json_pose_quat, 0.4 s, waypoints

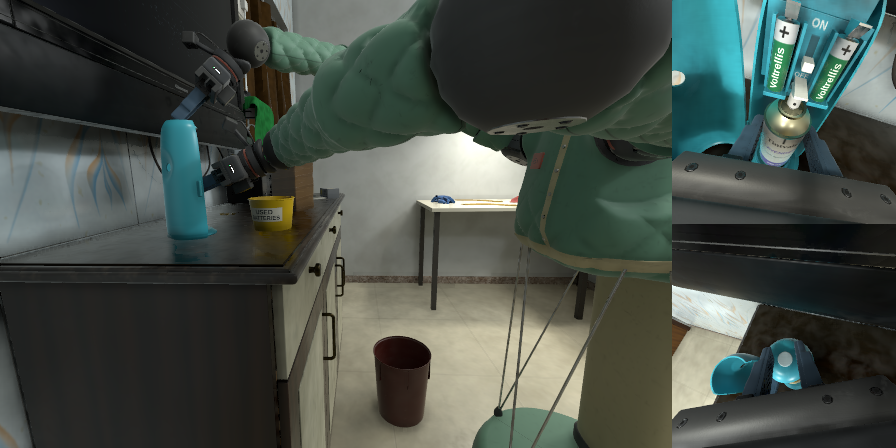R 965 190 1191, 60 33 -72, 48 -88 0, 28. L 952 187 1044, 91 12 -39, 14 -99 1, 51. Base. Camera 598 786 1077, 9 -98 -17, -100 -9 -2
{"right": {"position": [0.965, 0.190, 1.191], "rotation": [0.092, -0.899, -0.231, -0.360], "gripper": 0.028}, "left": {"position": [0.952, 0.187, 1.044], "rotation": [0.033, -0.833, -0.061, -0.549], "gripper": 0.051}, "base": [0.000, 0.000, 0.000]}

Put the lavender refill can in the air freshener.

{"right": {"position": [0.965, 0.190, 1.176], "rotation": [0.089, -0.906, -0.231, -0.344]}, "left": {"position": [0.954, 0.190, 1.041], "rotation": [0.036, -0.837, -0.059, -0.543], "gripper": 0.041}}
